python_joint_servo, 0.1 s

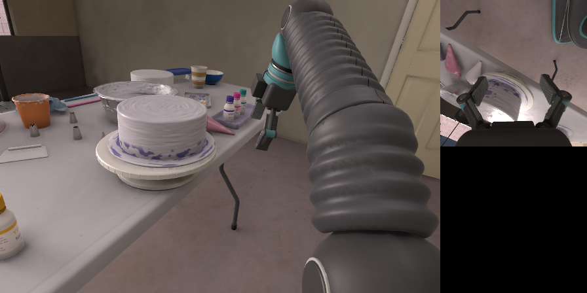R joints 109 -11 79 10 96 -92, -18 -361 162, 8 -31 -95, 26 92 -28, 96. Torso joints 134. Camera 232 111 375, -30 -85 -44, -95 29 8
arm.servo_j([1.894, -0.187, 1.383, 0.176, 1.670, -1.601])
arm.gripper.move(0.096)
torso.move(0.134)

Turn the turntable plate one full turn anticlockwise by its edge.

finish()
